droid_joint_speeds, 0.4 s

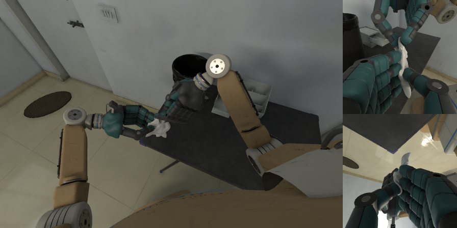R joints 13 22 116 65 -105 -142, 428 -136 991, 6 65 -76, -100 9 0, 0, tips 0 -12 180, 43 9 184, 14 9 184, -14 9 184, -43 9 184. L joints 19 -1 81 71 -99 9, 441 -52 939, -20 -92 -34, -98 19 6, 0, tips 0 19 181, 43 -7 184, 14 -7 184, -14 -7 184, -43 -7 184. Torso joints 599. Camera 88 -27 1488, 55 -20 -81, -35 -94 0

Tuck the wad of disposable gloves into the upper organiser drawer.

[-0.02, -0.06, -0.03, -0.07, 0.00, -0.06, 1.00, 0.000, 0.000, 0.000, 0.000, 0.000, 0.000, 0.000, 0.000, 0.000, 0.000, 0.000, 0.000, 0.000, 0.000, 0.000, 0.00, 0.00, 0.00, 0.00, 0.00, 0.00, 1.00, 0.000, 0.000, 0.000, 0.000, 0.000, 0.000, 0.000, 0.000, 0.000, 0.000, 0.000, 0.000, 0.000, 0.000, 0.000, 0.000]
